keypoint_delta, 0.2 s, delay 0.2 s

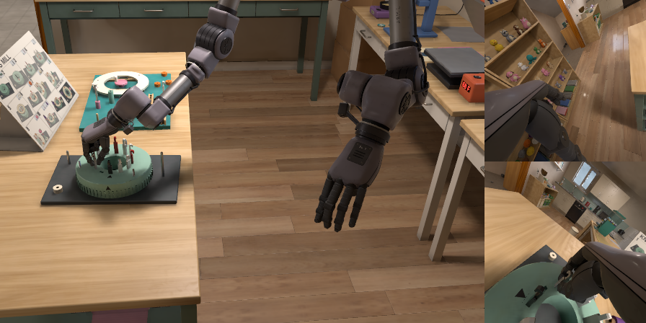R -410 859 1295, -11 99 -3, -98 -12 -15, 0, tips 15 40 124, 21 55 125, 5 45 62, -12 43 56, -28 40 51. L 205 620 802, 0 100 0, 62 0 78, 96, tips 15 12 123, 26 -105 124, 5 -106 125, -16 -106 122, -40 -102 103. Base. Camera 947, 2 55 84, 100 -3 0

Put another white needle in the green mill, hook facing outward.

R500506500504501501495500499t503510497i499489495m500500500r500500500l500499500 L500500500 B500500500
